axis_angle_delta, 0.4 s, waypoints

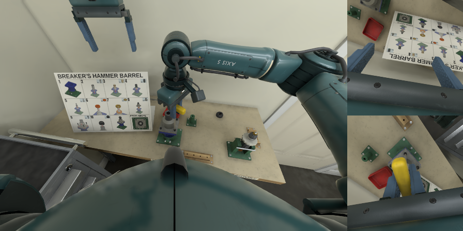R 386 -5 232, 0 0 -100, -78 62 0, 17. L 499 184 407, 0 0 -100, 0 100 0, 110. Base. Head 0 50. Camera 106 0 548, 64 0 -77, 0 -100 0

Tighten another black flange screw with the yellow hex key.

right position: -0.1 0.1 -0.9; rotation: 0.00 0.00 -1.00 22.6; gripper: 0.0
head: -0.1 -0.1
